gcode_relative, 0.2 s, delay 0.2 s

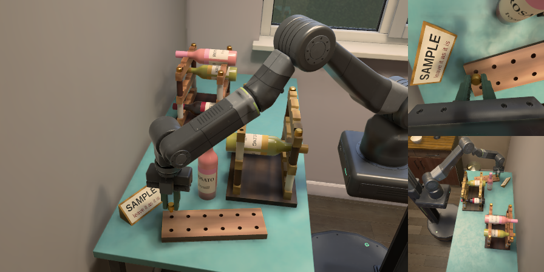R 663 311 68, 0 0 -100, -100 -4 0, 20. Base. Camera 452 985 757, 15 -82 -55, -98 -19 1

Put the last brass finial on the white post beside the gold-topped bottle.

G91 G1 X-15.4 Y-12.9 Z39.9 A0.0 B0.0 C0.0 S0.0
